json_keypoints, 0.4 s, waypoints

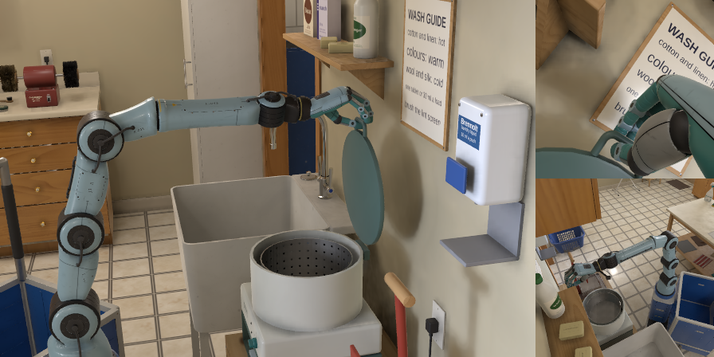R 787 602 738, 54 54 -65, 45 46 76, 2, tips 18 44 147, 25 64 148, 5 63 147, -15 68 144, -33 63 130. Camera 1566 -1028 1210, -52 78 -33, 84 55 -3
{"arm": {"points": [722.1, 537.0, 815.6, 781.7, 596.9, 729.8, 791.6, 606.9, 746.3], "thumb": [18.0, 43.8, 147.5], "index": [25.1, 63.6, 148.1], "middle": [4.6, 63.1, 147.5], "ring": [-14.8, 68.2, 143.5], "little": [-33.0, 63.4, 130.3]}}

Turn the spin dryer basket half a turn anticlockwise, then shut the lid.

{"arm": {"points": [722.9, 536.4, 816.9, 778.7, 592.9, 724.9, 796.4, 610.7, 754.8], "thumb": [18.2, 35.5, 147.6], "index": [25.1, 73.1, 149.1], "middle": [4.6, 73.4, 148.5], "ring": [-14.8, 75.9, 144.6], "little": [-33.0, 74.3, 130.3]}}
